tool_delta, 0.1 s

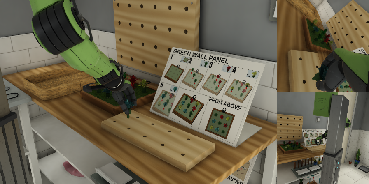R -58 437 961, 31 95 8, 5 -10 99, 26, tips 15 23 124, 21 66 125, 4 63 125, -13 61 122. Base. Camera 549, -1 36 93, 100 4 0

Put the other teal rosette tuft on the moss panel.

R499532466497498496485t501514497i499492498m500496498r500498499 B500500500
